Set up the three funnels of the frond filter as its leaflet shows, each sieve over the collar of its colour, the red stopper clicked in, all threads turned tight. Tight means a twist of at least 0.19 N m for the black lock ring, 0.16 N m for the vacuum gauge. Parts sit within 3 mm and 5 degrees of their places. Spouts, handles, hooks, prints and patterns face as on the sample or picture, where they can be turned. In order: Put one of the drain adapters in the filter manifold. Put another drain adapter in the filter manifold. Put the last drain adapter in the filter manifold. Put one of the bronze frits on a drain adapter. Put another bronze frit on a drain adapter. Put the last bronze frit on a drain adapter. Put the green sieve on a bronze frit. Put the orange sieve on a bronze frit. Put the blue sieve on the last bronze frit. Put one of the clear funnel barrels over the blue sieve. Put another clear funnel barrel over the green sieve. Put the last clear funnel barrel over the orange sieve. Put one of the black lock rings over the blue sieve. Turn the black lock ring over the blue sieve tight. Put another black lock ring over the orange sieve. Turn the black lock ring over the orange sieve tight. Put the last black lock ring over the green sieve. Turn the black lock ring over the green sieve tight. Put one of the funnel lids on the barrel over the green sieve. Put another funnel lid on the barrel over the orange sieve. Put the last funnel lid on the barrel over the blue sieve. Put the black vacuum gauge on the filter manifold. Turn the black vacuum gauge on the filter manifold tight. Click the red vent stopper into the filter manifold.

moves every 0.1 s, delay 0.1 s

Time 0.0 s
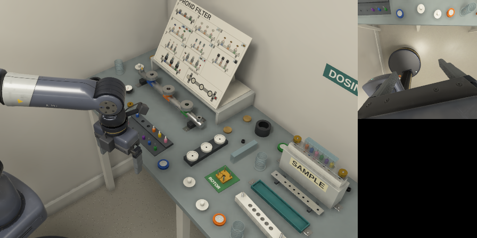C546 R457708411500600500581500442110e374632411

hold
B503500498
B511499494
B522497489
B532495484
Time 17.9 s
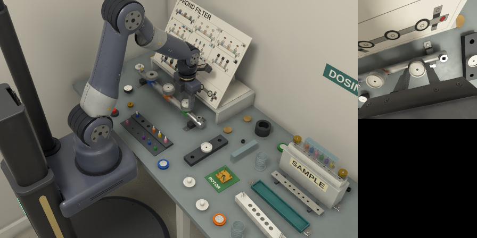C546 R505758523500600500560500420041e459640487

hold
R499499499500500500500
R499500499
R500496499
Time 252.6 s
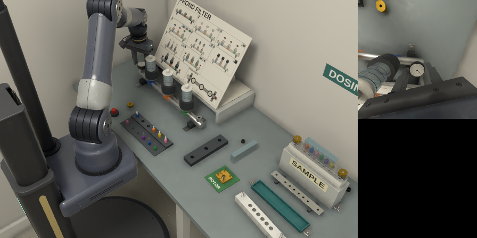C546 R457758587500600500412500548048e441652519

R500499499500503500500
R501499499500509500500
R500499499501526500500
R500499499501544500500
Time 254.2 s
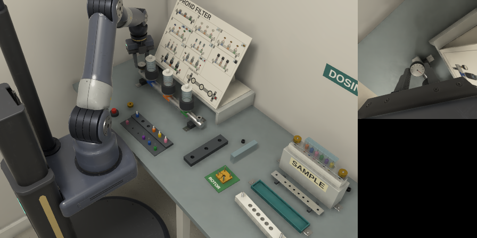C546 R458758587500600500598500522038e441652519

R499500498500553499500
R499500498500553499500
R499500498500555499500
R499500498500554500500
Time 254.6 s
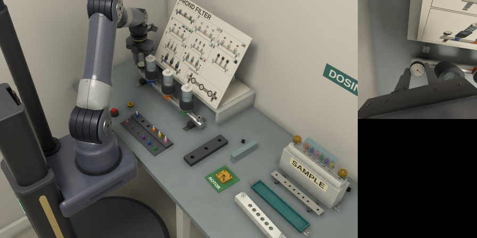C546 R458758587500600500577500436038e441652519

R499500498500554500500
R499500498500555500500
R499500498500554500500
R499500499500554500500
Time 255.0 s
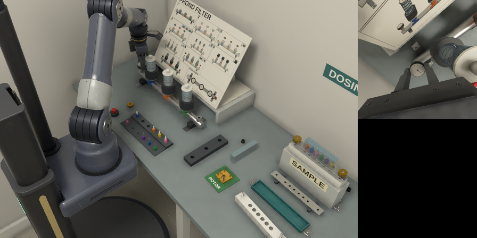C546 R458758587500600500516500401038e441652519

R499500499500555500500
R499500499500555500500
R499500499501555499500
R499500499501554499500
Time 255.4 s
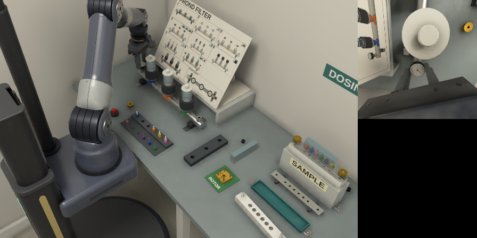C546 R458758587500600500439500421038e441652519

R499500499501553500500
R499500499501551500500
R499500499501532500500
R499500499500512500500
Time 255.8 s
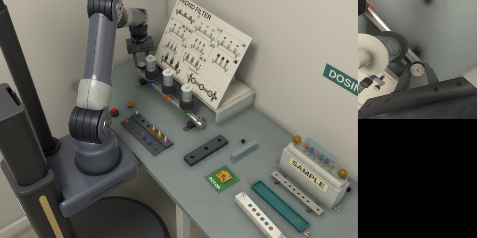C546 R458758587500600500401500487038e441652519

hold
hold
R499499499500494500510
R499499499500485500500
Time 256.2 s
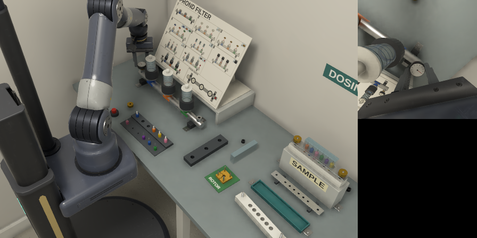C546 R458758587500600500400500497038e441652519

R500499499500469500500
R500499499500454500500
R500499499500447500500
R500499499500446500500
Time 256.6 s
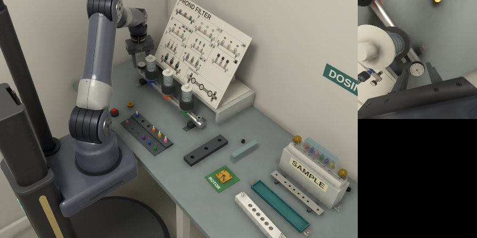C546 R457758587500600500410500456048e441652519

R501499499500447500500
R500499499500446501500
R500499498500447501500
R500499499500447500500
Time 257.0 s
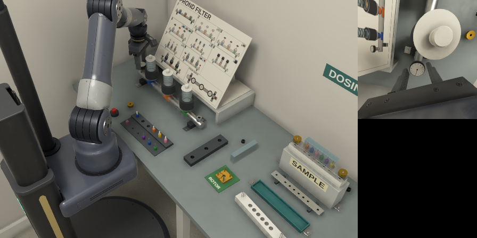C546 R457758587500600500470500405048e441652519

R500499499500447500500
R500499499499447500500
R500499499499447500500
R500500499500446500500
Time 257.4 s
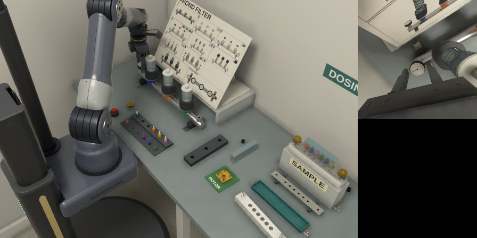C546 R457758587500600500548500412048e441652519

R500500499500446500500
R500499499500447500500
R500499499500447501500
R500499499499446501500
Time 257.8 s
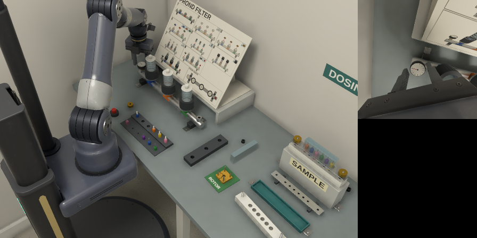C546 R457758587500600500599500483048e441652519

R500499499499446500500
R500499499500447500500
R500499498500447500500
R500499498500447500500
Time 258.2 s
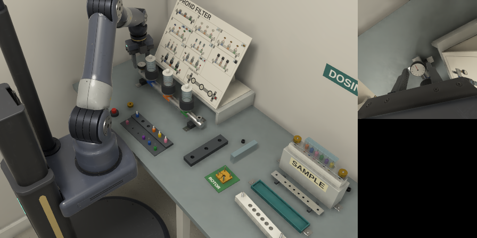C546 R457758587500600500585500552048e441652519

R500499499500446500500
R500500499500446500500
R500500499500445500500
R500499499500446500500
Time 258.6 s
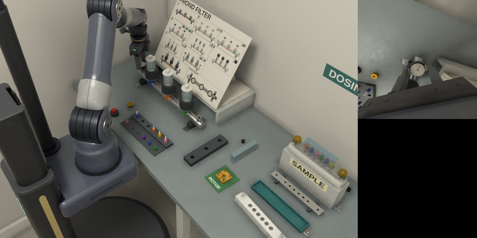C546 R457758587500600500522500598048e441652519

R500499499500447500500
R500499499499447500500
R500499499499447500500
R501499499500450501500
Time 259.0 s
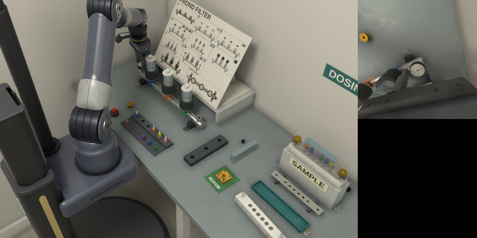C546 R457758587501600500445500583048e441652519

R501499499500469501500
R500499499500488500500
hold
hold
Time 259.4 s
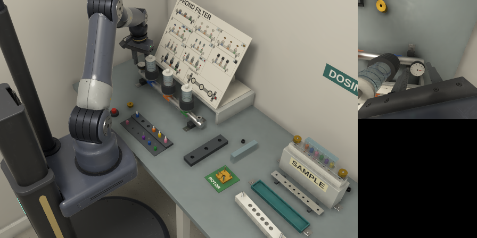C546 R457758587500600500412500548048e441652519

R500499499500503500480
R500499499500510500500
R500500499501527500500
R500500499501544500500
